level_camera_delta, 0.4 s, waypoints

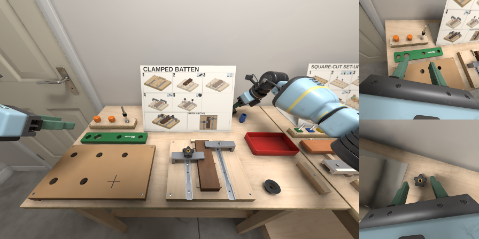R 310 365 545, -26 86 44, 86 0 51, 55. L -346 234 262, 26 70 66, 93 0 -37, 52. Base. Head 0 40. Camera 422, 0 64 77, 100 0 0

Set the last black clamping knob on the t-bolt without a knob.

R496535509500499500494 L500500500500500500500 B500500500 E500500
